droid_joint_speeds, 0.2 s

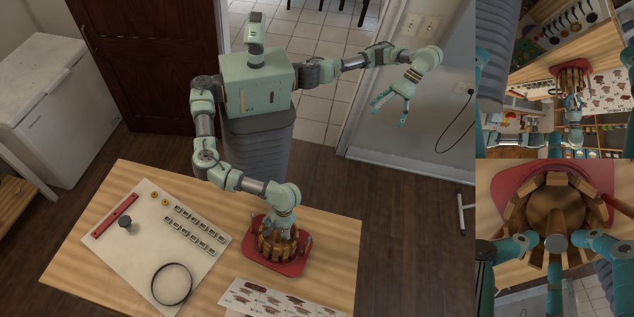R joints 92 10 -93 69 -122 107 16, 578 -25 192, 0 0 -100, -99 -16 0, 41, tips 0 -28 146, 25 15 146, -25 14 147. L joints 110 107 -77 109 -98 129 22, 257 467 362, 22 -54 -82, 65 71 -29, 142, tips 0 82 147, 71 -41 147, -71 -41 147. Torso joints 492. Base. Camera 1009 -220 1279, -58 7 -81, 18 98 -4

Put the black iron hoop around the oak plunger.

[0.30, -0.02, -0.01, -0.09, 0.15, 0.22, -0.17, 0.71, 0.000, 0.000, 0.000, 0.000, 0.000, 0.000, 0.000, 0.000, 0.000, 0.00, 0.00, 0.00, 0.00, 0.00, 0.00, 0.00, 0.00, 0.000, 0.000, 0.000, 0.000, 0.000, 0.000, 0.000, 0.000, 0.000, 0.000, 0.000, 0.000, 0.00]
